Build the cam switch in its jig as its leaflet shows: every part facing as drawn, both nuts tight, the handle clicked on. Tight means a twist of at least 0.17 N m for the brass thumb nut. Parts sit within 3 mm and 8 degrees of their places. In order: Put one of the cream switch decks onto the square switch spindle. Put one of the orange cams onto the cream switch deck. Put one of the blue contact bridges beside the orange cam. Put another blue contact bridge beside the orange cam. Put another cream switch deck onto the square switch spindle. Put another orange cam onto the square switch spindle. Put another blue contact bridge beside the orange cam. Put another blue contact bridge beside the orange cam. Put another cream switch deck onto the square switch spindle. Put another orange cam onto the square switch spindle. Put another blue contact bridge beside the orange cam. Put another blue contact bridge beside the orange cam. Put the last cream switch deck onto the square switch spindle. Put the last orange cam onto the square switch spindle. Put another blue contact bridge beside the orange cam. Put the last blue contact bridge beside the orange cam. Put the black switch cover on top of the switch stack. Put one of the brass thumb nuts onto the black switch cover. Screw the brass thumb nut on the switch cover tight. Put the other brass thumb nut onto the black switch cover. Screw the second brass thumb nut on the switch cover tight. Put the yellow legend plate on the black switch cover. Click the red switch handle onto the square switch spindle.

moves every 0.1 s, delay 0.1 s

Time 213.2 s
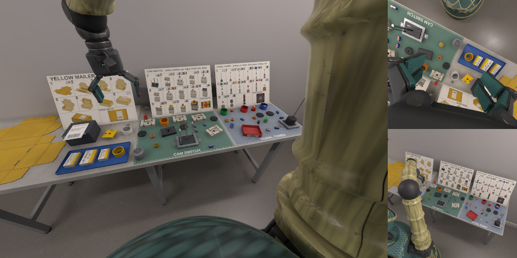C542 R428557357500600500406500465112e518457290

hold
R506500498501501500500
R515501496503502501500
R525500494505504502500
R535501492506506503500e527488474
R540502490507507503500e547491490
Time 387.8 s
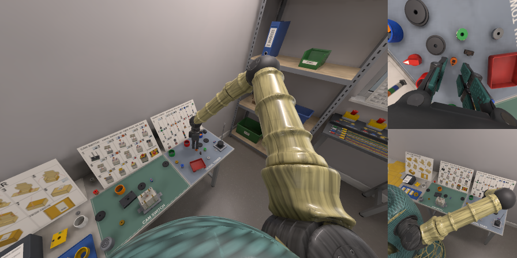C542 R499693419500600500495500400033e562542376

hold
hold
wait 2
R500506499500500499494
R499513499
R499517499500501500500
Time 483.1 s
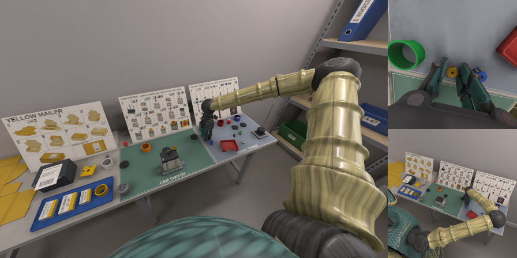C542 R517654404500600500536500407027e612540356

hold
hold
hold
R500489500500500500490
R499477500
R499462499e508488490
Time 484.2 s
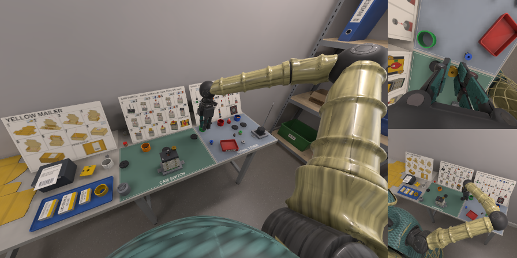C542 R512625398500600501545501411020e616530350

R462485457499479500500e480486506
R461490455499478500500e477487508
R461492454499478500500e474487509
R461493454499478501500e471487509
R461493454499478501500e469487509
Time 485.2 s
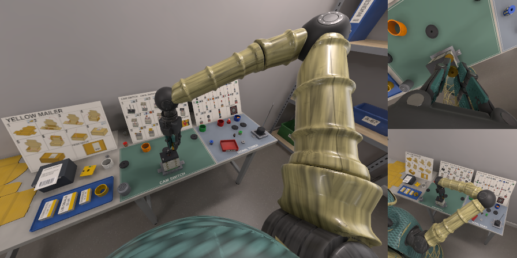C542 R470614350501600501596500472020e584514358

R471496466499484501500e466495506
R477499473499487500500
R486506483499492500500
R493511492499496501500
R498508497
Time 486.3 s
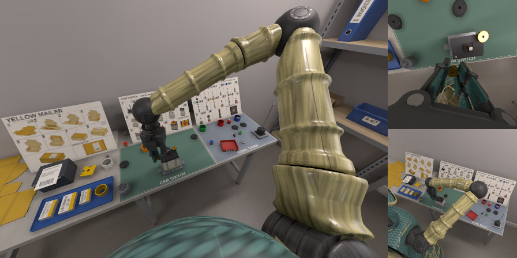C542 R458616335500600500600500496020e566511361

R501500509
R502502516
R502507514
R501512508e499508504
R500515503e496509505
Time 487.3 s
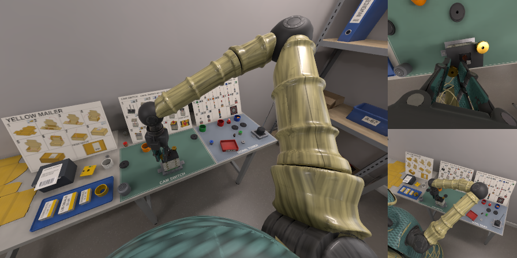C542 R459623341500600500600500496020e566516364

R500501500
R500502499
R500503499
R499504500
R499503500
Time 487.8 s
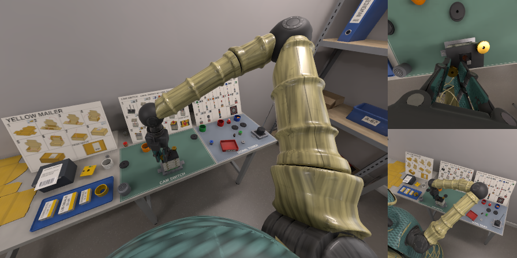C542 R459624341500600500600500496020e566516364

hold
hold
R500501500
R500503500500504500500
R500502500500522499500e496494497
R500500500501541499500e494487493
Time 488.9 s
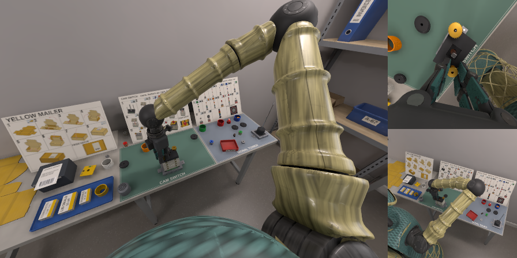C542 R459625341500600500557500417020e561507359

hold
R500499500500501500500
R500499500500496500500e502504503
R498500498500477500500e504512508
R496501496500457500500
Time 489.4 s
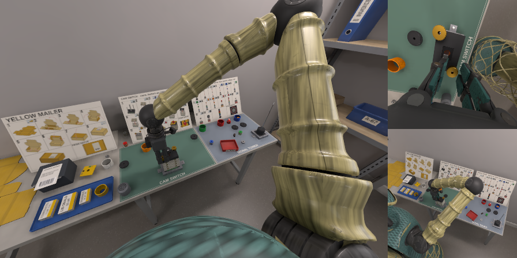C542 R459625341500600500536500407031e559504358

R498500495500448500500e506520512
R499500494500446501500e508521512
R501500495500447501500e509520511
R503500498500449500500e510519509
R504500499500449500500
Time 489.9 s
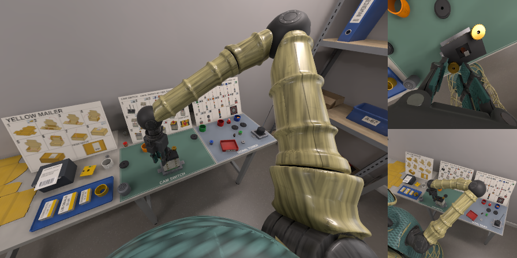C542 R458625339500600500596500473031e563514364

R505501500500448500500e511519508
R504500501500448501500e512519508
R503501502499449500500e509517507
R503500503500450500500
R502500503500451500500e508515505
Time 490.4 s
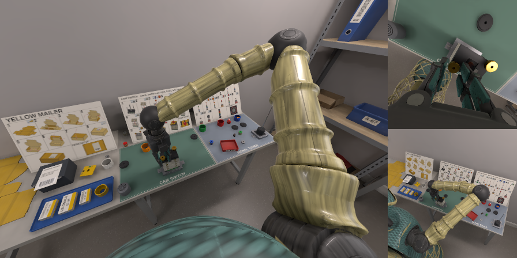C542 R460625339500600500576500565031e568524367

R501499501500474500488
R499500499500514500500
R497500497500541500500e494487496
R497500496500549500500
R497500497500550500500e491485494
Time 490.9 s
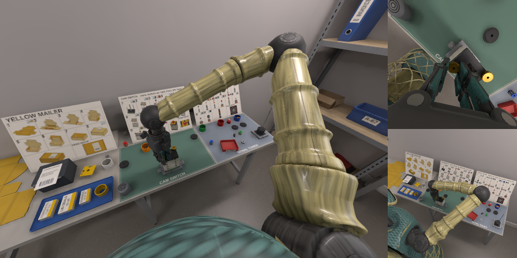C542 R461625340500600500567500574023e569525368

R496500498500550499495
R496500499500552499500e489484494
R496500500500552499500e490484493
R496500501500552500500e489482491
R496500501500552500500e489482491
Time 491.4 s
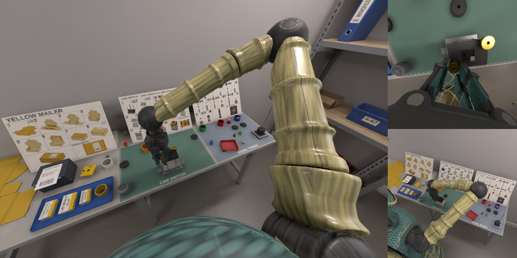C542 R458625339500600500599500486023e564516364

R496500502501552499500e488481491
R497500503500553499500e488480489
R497500504500554499500e488479488
R498500505500554499500e487478486
R499500505500554499500e487477484
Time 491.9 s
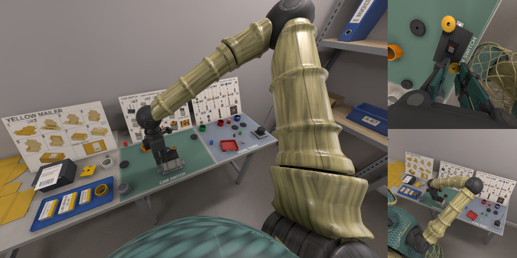C542 R456625340500600500540500408023e557505359

R500500505501554499500e487476483
R501500505501554499500e485475481
R502500505501555500500e484473479
R503500504501552500514e483474478
R501500501500517499508e494491493
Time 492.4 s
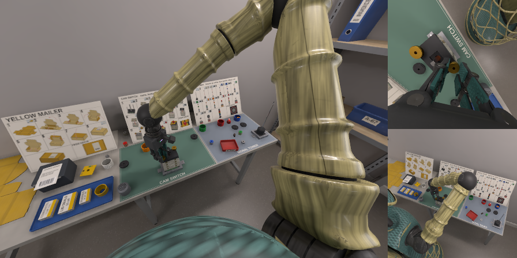C542 R457625342500600500441500419023e550492349

R499499498500472499500
R498500497500450500500e515523520
R498500496500445501500
R499500495500445501500e515525519
R499500495501446500500e513525518
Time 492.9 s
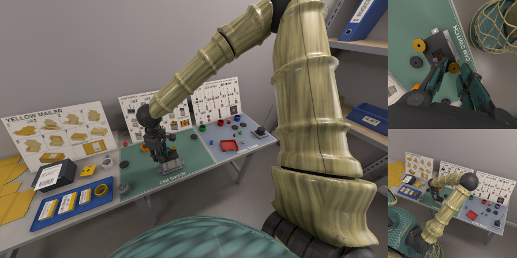C542 R456625342500600500478500402031e553497353

R501501495500446500500e512524516
R502501495500446500500e512522513
R502500496500446501500e512521512
R503500497500447501500e512520511
R504500498499449500500
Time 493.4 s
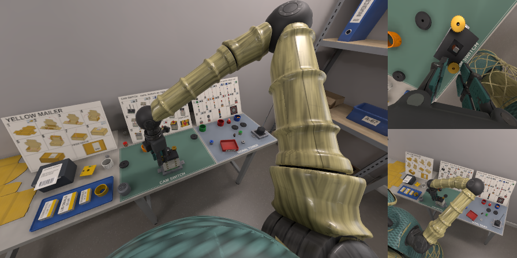C542 R457625339500600501573500432031e560510361

R504500498500449500500e511519509
R504500499500448500500e512520509
R504501500500448500500e511518508
R504500501500449501500e510517506
R504500501500449500500e510516506
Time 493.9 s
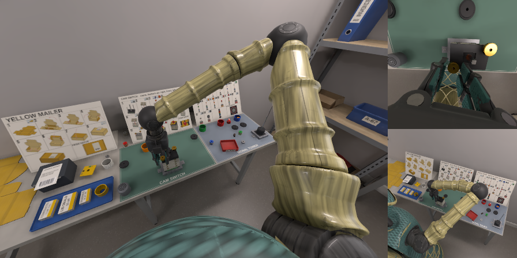C542 R459625339500600500597500524031e566520366

R503500502500450500500e508514505
R502501503499450500500
R502500503500456500500e508514505
R501500502500474500500
R500500500500491500500
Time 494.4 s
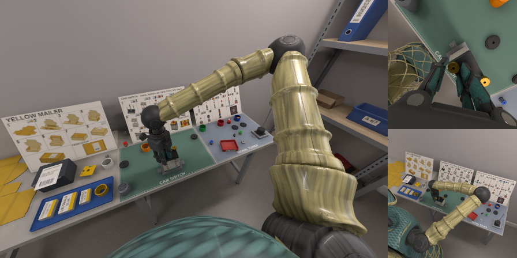C542 R461625340500600500539500592031e571528369

hold
hold
R499500499500522500488
R498500498500543500500e495488496
R497499496500549500500
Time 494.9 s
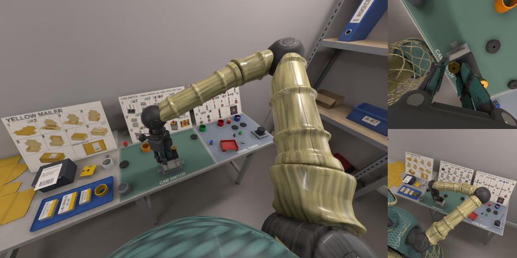C542 R461625340500600500544500590030e570527369

R497499497500550499500e492485495
R496499498500550499500
R496499499500551500494e490484493
R496499500500552500500e492484493
R496499500500552500500e490483492
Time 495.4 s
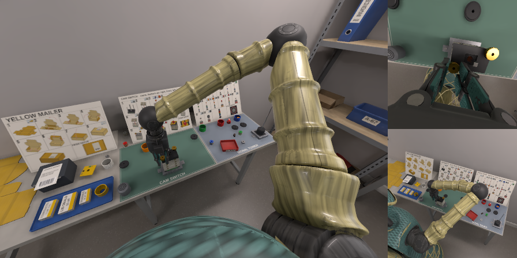C542 R459625339500600500599500516023e566519366

R496499501501552499500e489482492
R496499502501552499500e488482491
R496499503500552499500e488480489
R497499504500554500500e489479488
R498499505501554499500e488478487
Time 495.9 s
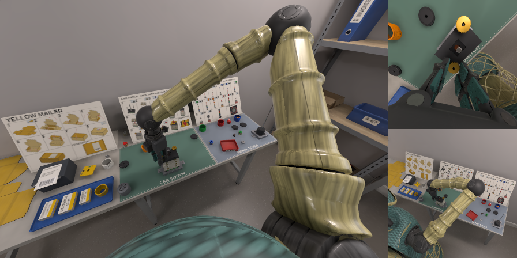C542 R457625339500600500567500425023e560509361

R499499505501554499500e487477486
R500500505500555500500e487476484
R501499505500555500500e487475482
R502499504500555499500e485475480
R502499504500554499500e484475479
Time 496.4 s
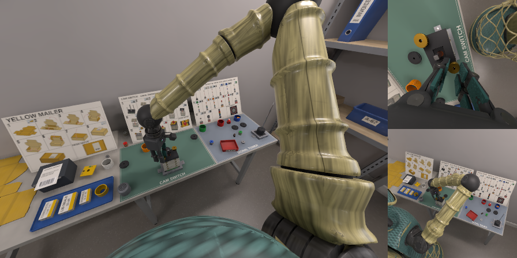C542 R456626342500600500468500405023e553497353

R502499503501537499515e488482485
R500499500501494499508
R498499497500459500500e512519516
R498500496500446500500
R499501495500445500500e515526520
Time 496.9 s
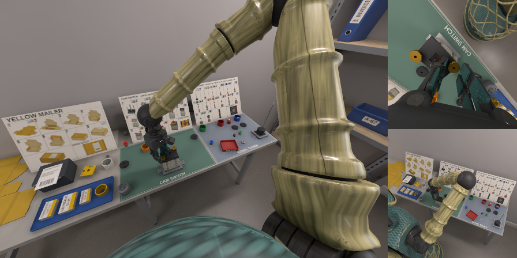C542 R457625343500600500448500414031e551494351

R499500494500445500500e515527519
R500501495500445500500e513524516
R502501496499446501500e513523514
R502500495499446501500e513521513
R503500496500447500500e511520511
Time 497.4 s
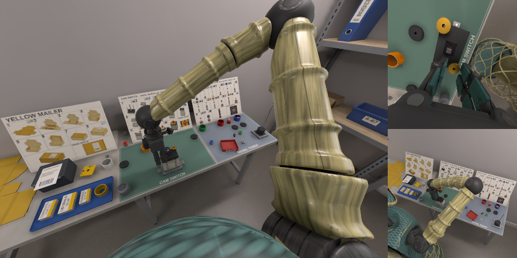C542 R457625340500600500549500413031e559507360

R503500497500448500500e510520510
R503500498500448501500
R504500499500448501500e511517508
R505500499500448500500e511519508
R504501501500449500500e510518507
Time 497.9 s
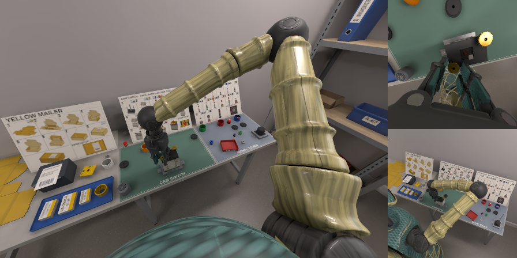C542 R459625339500600500600500495031e565518365

R504501501500449500500e509516506
R503499502500450500500e509515506
R503500503500451500500
R502500503500451500488e508514505
R501500501500477500500
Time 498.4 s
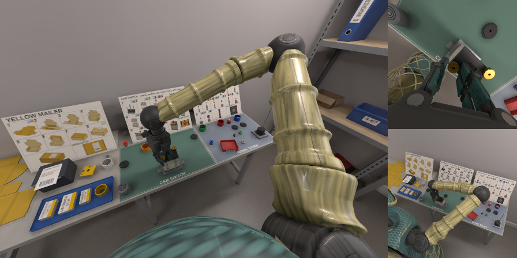C542 R461625340500600500560499580031e570526368

R499500499500518500500
R497501497500543500500e493488496
R496500497500550500500
R496500498500550500495e491485495
R496500499500551499500e490486495
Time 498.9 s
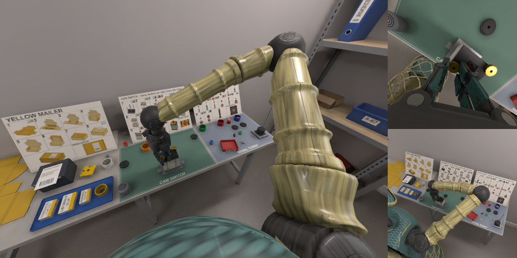C542 R460625339500600500580500560023e569524368

R496500499500550499500e490485494
R496500501500551499500e490483493
R496500502500552499500e489481492
R496500502501552499500e489481492
R497500503501552499500e488481490
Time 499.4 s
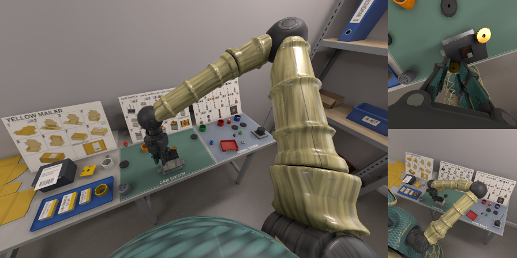C542 R458625339500600499594500467023e563516364

R497500504501553499500
R498500505500554499500e488479488
R499500506500555499500e489480488
R500500506501555500500e488478486
R500500505501555499500e487476484
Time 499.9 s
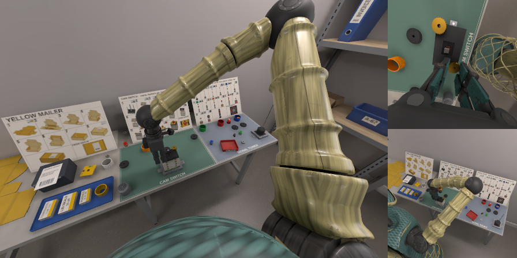C542 R456625341500600499521499402023e557505358

R501500505501555499500e486475482
R502500505501554499500e485474480
R503500504500551499514e485474479
R502500502500517499508e494490492
R499499499501473500500e507511510
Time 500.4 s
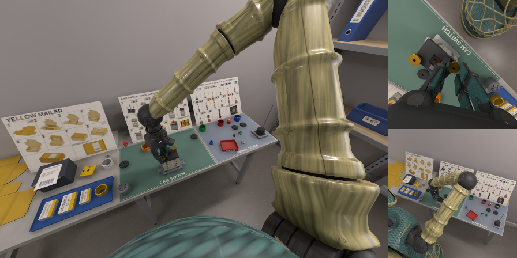C542 R457626343500600499427499432026e550492349

R498500497501450501500
R498501496500446500500e513525519
R498500494500446500500e512526518
R499500495500446500500e512524516
R501501495500446500500e512522515
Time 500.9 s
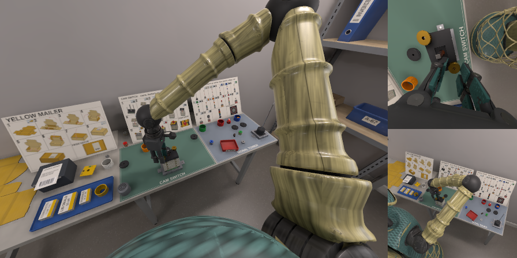C542 R456626341500600500499500400031e556502357

R502501495500446501500e511521512
R503500496500446501500e512520511
R504500497500448500500e511520510
R503500498500449500500e510519509
R504500498499448500500
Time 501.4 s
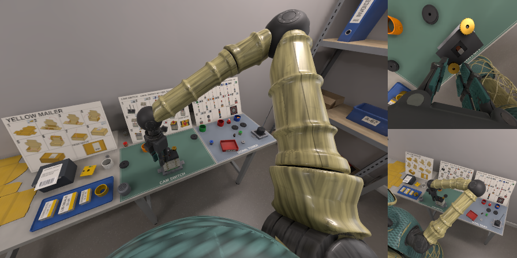C542 R458626339500600501585500448031e562514363

R504500499500449500500e511517508
R504500500500450501500e511517507
R504501501499450500500e510516506
R503500502500450500500e509516506
R503500502500451500500
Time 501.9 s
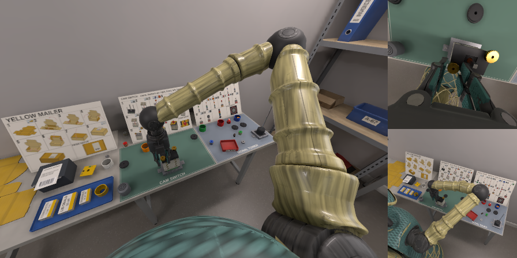C542 R460626339500600500591500542031e568523367

R503500502500451500500e508513505
R502500503500454501500
R501501502500472501500
R500500501500490500500
hold
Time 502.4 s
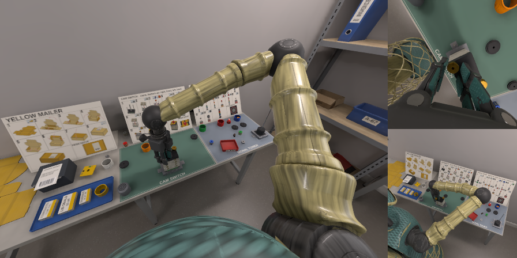C542 R461626340500600500533500595031e572529369

hold
R499500497500522500488e497496499
R498499495500543499500
R496499496500549499500e492486496
R496499497500549500500e493488495
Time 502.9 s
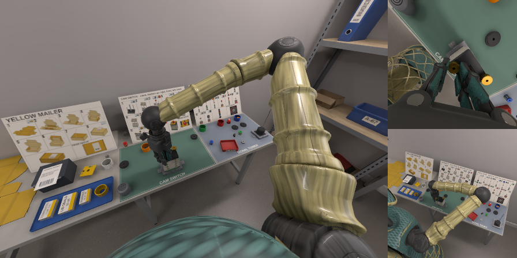C542 R461626339500600500560500580023e570527369

R497499498500550500500e492485494
R496499498500550500495e491484494
R495499499501550499500e490484494
R496499500501551499500e489483493
R496498501500551499500e490482492
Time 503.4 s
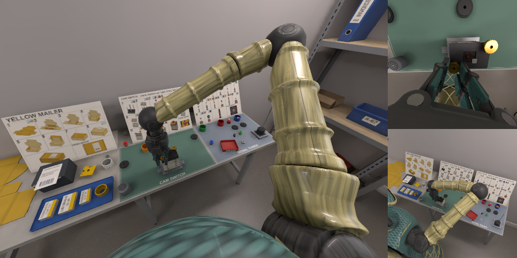C542 R459626339500600500600500498023e565519366

R496498502500552500500e490481491
R496499503500553500500e489480490
R497499504501554499500e489479489
R498499504500554499500e489480488
R499499504500555499500e489478486
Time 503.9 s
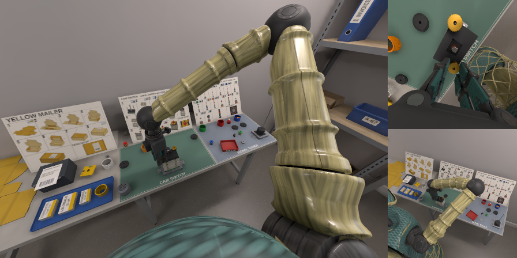C542 R457626340500600500552500414023e559509361

R500498505501555499500e488477485
R500499505501554499500e487476484
R501499505500554500500e487474482
R502498504501554499500e486473480
R502498502501541499515
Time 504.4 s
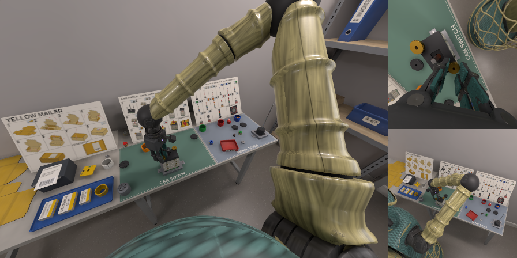C542 R457626342500600499452499412023e553497353

R500498499500499500508
R498498497500461500500e511518514
R499501497500447500500e513526520
R499501496500446500500e512525518
R499500494500445500500e512524516
